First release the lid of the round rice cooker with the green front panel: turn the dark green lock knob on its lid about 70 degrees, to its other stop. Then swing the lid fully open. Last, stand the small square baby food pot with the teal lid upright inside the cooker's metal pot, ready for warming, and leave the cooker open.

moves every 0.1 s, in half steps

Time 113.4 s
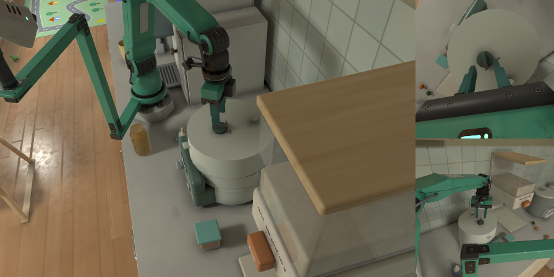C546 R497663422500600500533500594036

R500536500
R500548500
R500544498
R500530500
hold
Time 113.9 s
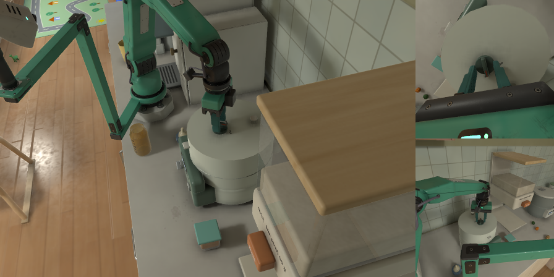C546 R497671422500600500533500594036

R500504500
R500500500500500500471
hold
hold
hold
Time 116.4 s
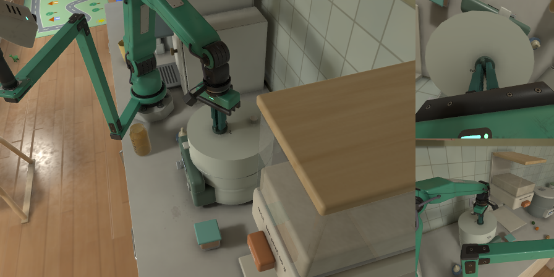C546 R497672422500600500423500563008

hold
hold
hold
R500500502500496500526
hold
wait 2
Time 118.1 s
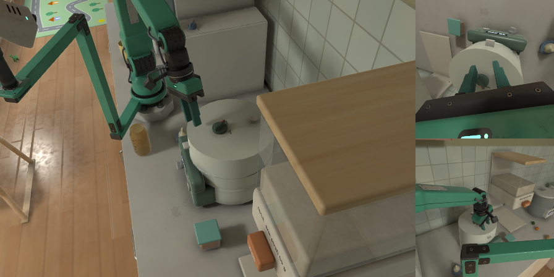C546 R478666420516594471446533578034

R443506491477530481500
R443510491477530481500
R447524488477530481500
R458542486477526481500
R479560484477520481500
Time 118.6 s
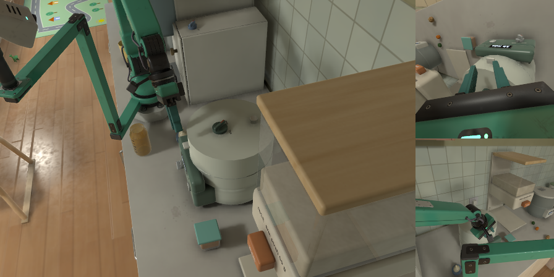C546 R467671418520585451471553579034

R502568482481512484500
R518568481486504489500
R523562476
R522554474496498499500
R518548471
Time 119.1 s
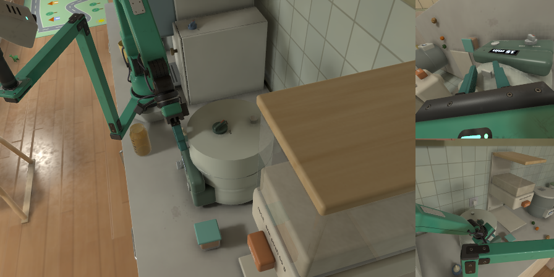C546 R471686413524579443476561575034

R513536476
R507520485500500500500
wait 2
R500500500
hold
R502490500498496502500
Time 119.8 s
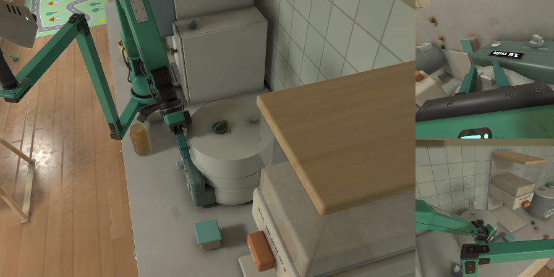C546 R472689410524579443476561575034

R504472501496490507500
R510446502493480513500
R514426503489472516500
R522398500484466517500
R527390505484464519500
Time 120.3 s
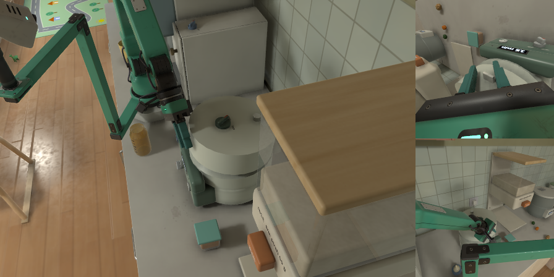C546 R474678411526578443459562567034

R535390509484462519500
R543386510484462517500
R551388512484462517500
R556394515483460515500
R564406519483460515500
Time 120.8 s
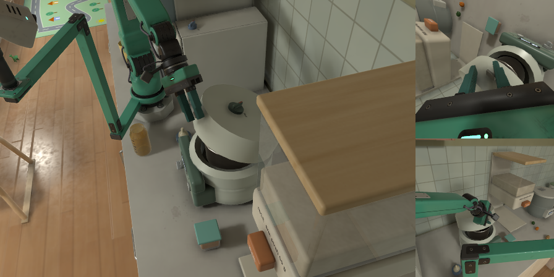C546 R483655414532575443434561544034

R569416524483460513500
R573422525485460513500
R576430527485460513500
R578438528485460513500
R580446528484460511500
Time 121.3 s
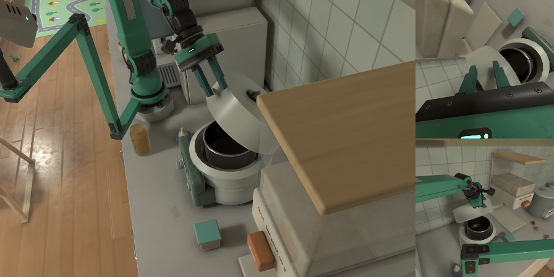C546 R497639418540573445419557516034

R582454528484460511500
R586462529484460511500
R588468532484460511500
R588474532482460511500
R588476532482460511500
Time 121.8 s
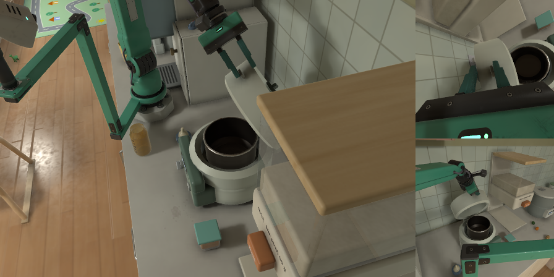C546 R517628425551570450414547480034

R586480531480462510500
R586484531480462510500
R587488534480462510500
R589492534478462510500
R589498534478462508500
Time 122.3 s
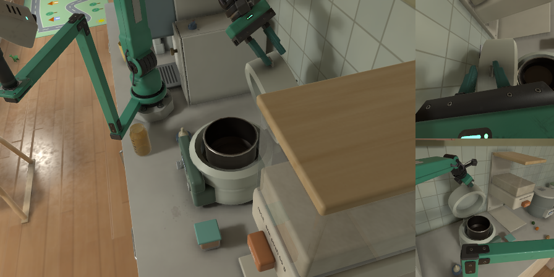C546 R534625431558568455420536451034

R589502536478464508500
R587508535478466508500
R577510532480470506500
R560510526485476505500
R539508518491484504500
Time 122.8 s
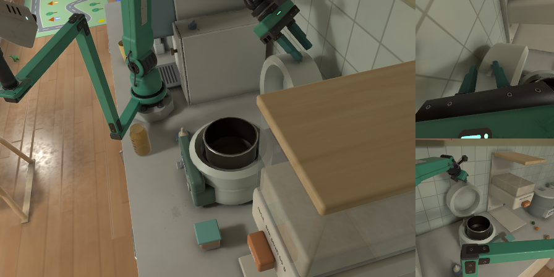C546 R553627438565565461436520426034

R520504512496492501500
R509502506
hold
hold
R486482497500502500500
R465466491500504502500
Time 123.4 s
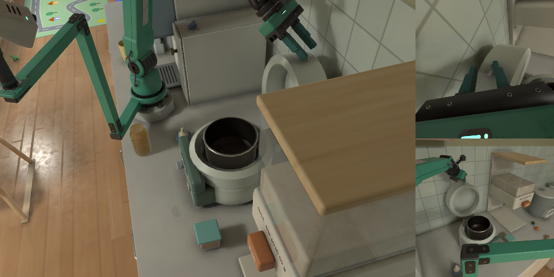C546 R555626439566564461438517423034

R430456482493502507500
R401468472487500514500
R383490463485496524500
R377512453487496534500
R382532446492494541500
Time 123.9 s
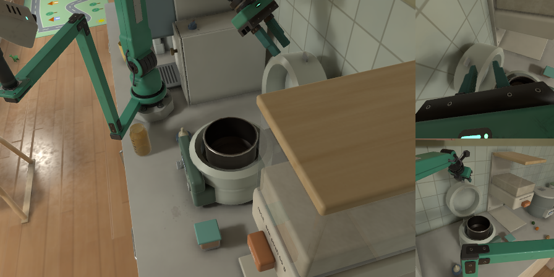C546 R534621432558569456438503422034

R388544439495492544515
R397554433497488544500
R404560428499486545536
R411568423498482540500
R416576420497480538525
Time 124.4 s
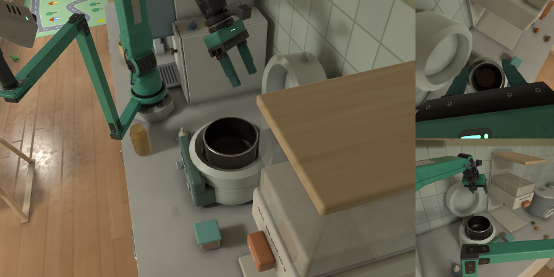C546 R512633418537583459448481416070

R423582417492476531500
R429584417488476528500
R435588418485474524500
R439590419485472524500
R444592420485472524500
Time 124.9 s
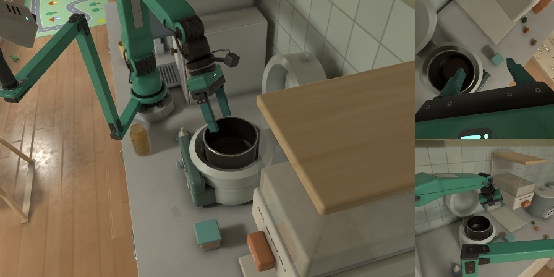C546 R498650402527587458469466411088

R451596419487470524500
R457600420489470524500
R460602423495470524500
R466600426503472525500
R473600431513474527500
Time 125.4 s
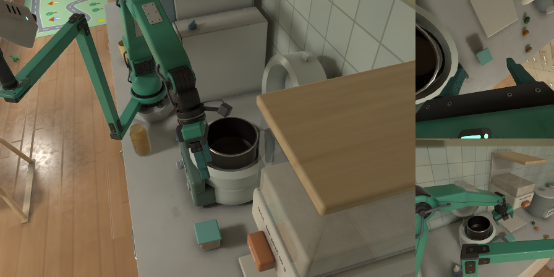C546 R488674383519589458500457410088

R478600435521474527500
R483602440526476523500
R491606443529484520500
R496608448527490516500
R502598460520496510500
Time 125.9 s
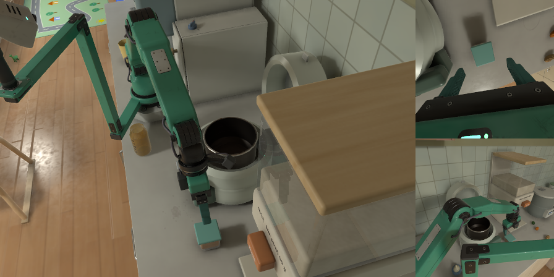C546 R485695370509597477520475405088

R505580473
R507548485
hold
hold
R500500500500500500500
hold
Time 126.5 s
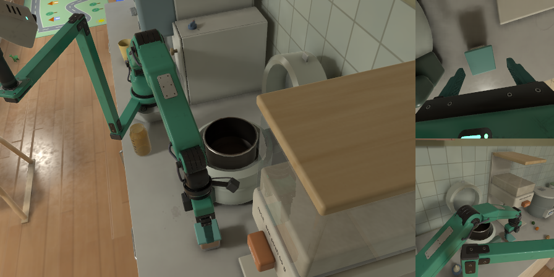C546 R486709365506598484522483404088

hold
R502526500
R502550500
R502568500
R502562500
R500542500
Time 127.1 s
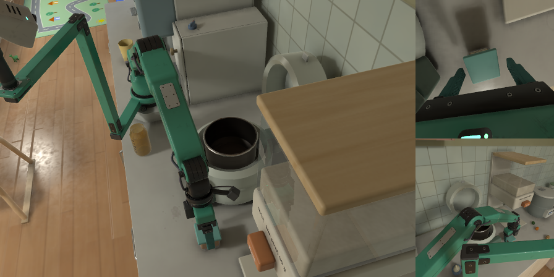C546 R486718365506598484522483404088

hold
R500504500
R500500500500500500473
hold
hold
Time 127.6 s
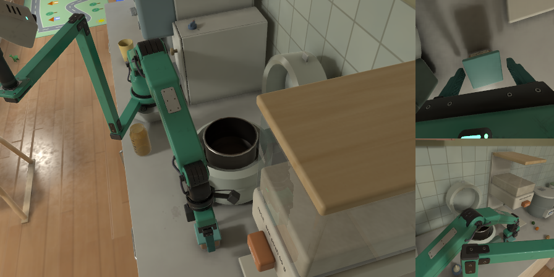C546 R486721365506598484522483404088

hold
hold
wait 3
R500476500
R502450502
R503416507
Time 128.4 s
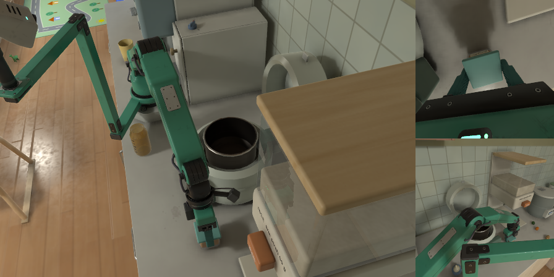C546 R486718366506598484522483404064

R506398513
R506386520500498500500
R511384529500496500500
R513386539500494500500
R517388548500494500500
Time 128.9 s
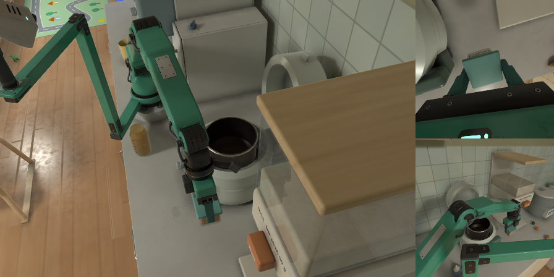C546 R488693371507598484524482404064

R519394559500492500500
R523400568500490500500
R525410578500488500500
R530418585502486500500
R530432594502486500500
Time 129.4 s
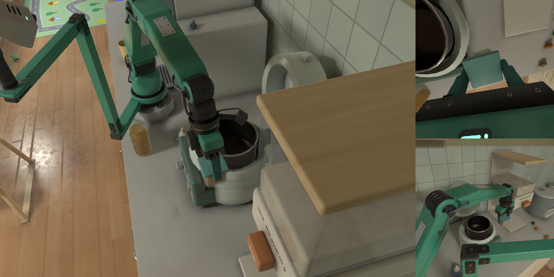C546 R493671386508598484531482407064

R535442601500484500500
R536456609500482500500
R537470611500480500500
R537492611502478500500
R536512605500480500500
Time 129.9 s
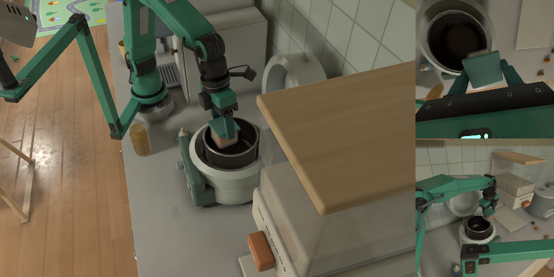C546 R500663408510598485543482411064

R529532581500484500500
R518540553500490500500
R509532526
hold
hold
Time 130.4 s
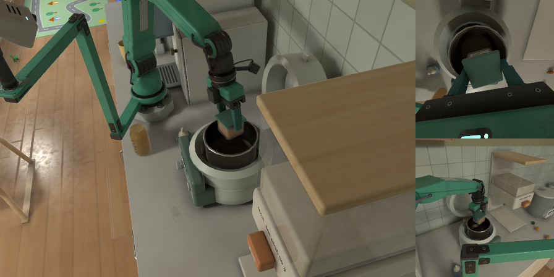C546 R505669422511598486551482416064

hold
R500528500
R500558500
R498586500
R498596500
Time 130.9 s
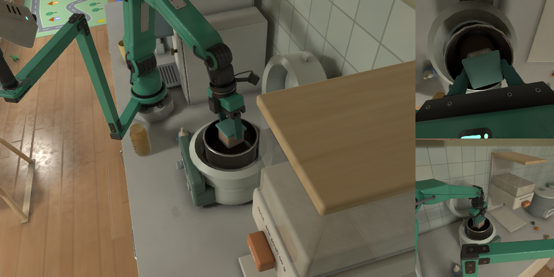C546 R505678422511598486551482416064

R498598500
R498590500
R500570500
R500548500
R500526500
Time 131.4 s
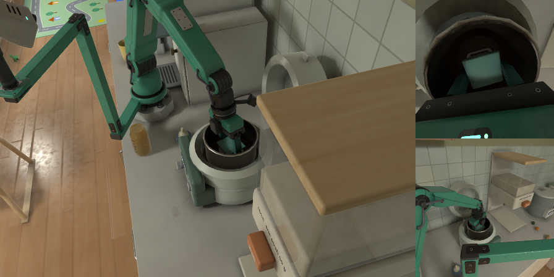C546 R505697422511598486551482416064

hold
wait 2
R500502502500500500517
hold
hold
R500502500
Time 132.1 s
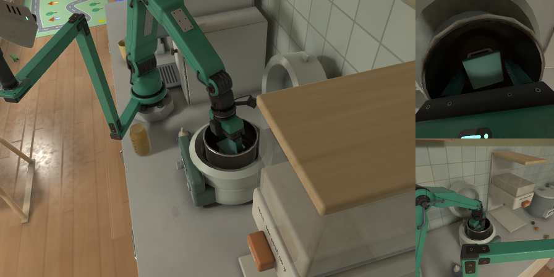C546 R505697422511598486551483416081

R500488500
R498464502
R498436502498500500500
R495414503496500497500
R491400504489500492500
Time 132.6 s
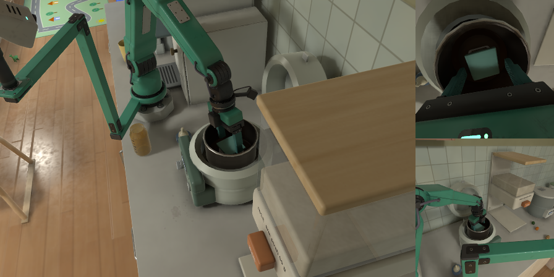C546 R504688422512598486551481416081

R482396507481502484500
R473402511476504479500
R462412515474506478500
R456428518475506481500
R454446517480506486500
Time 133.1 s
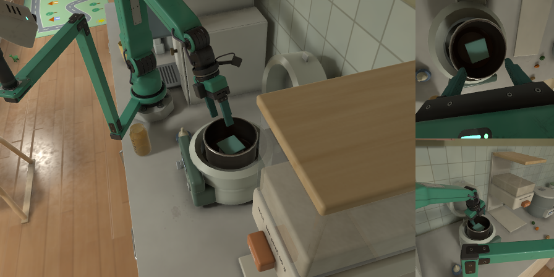C546 R498667425525592468544460420081

R463466513487504491500
R478482508
R491494502498502498500
hold
R500502500500500500500
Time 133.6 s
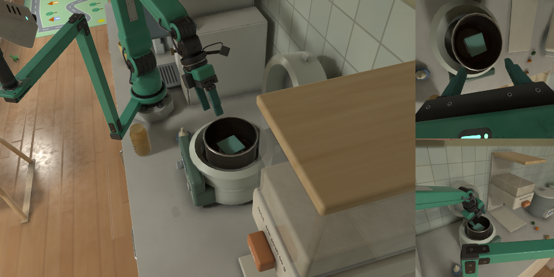C546 R493663427528588463541454421081

hold
hold
hold
hold
hold
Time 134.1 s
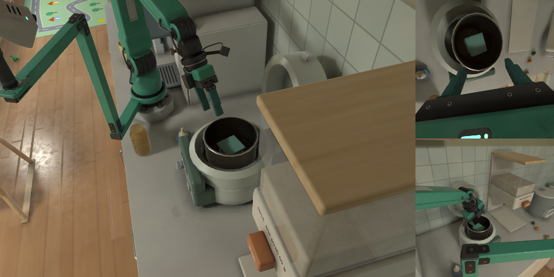C546 R493663427528588463541454421081

hold
hold
hold
hold
hold
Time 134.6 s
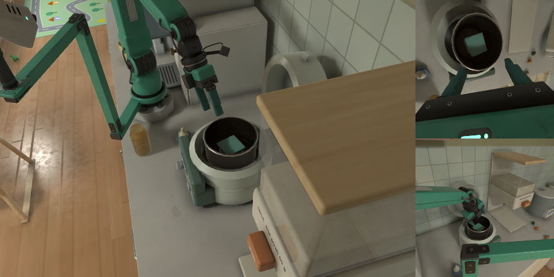C546 R493663427528588463541454421081

done
